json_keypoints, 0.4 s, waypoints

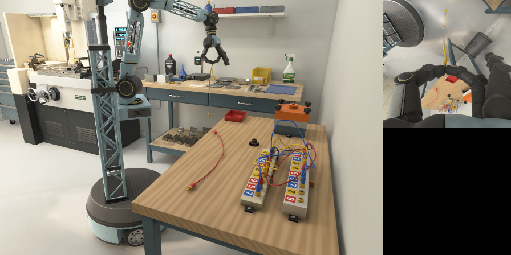R 605 -66 1158, 1 -18 -98, 97 -24 5, 0, tips 0 -15 158, 30 95 177, 0 5 162, -30 94 177. Base. Camera -103 -1674 1350, 31 89 -35, 94 -33 0
{"arm": {"points": [604.3, -45.0, 1275.9, 595.4, -63.8, 1157.3, 614.8, -68.6, 1158.3], "thumb": [0.0, -14.9, 157.9], "index": [30.3, 94.7, 176.5], "middle": [0.0, 4.5, 162.0], "ring": [-30.3, 93.8, 176.7]}, "base": [0.0, 0.0, 0.000]}

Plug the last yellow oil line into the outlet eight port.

{"arm": {"points": [604.2, -45.9, 1313.8, 595.3, -64.7, 1195.2, 614.7, -69.5, 1196.2], "thumb": [0.0, -9.5, 154.7], "index": [30.3, 93.8, 176.4], "middle": [0.0, -6.5, 154.8], "ring": [-30.3, 93.9, 176.7]}}
